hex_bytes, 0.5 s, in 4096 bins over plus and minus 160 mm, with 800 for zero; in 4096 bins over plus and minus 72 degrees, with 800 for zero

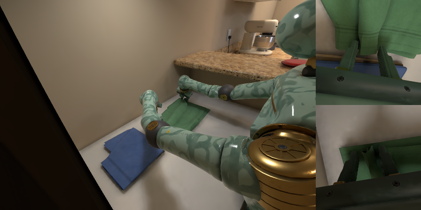R 184 561 999, 12 90 43, 76 20 -62, 38. L -43 551 611, 11 99 -12, 70 -17 -69, 38. Base. Camera 591, -3 52 86, 100 6 0

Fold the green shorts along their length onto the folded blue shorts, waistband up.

7F17838068837E9806A8A81276C7F586A7FA7FFA8A800800800
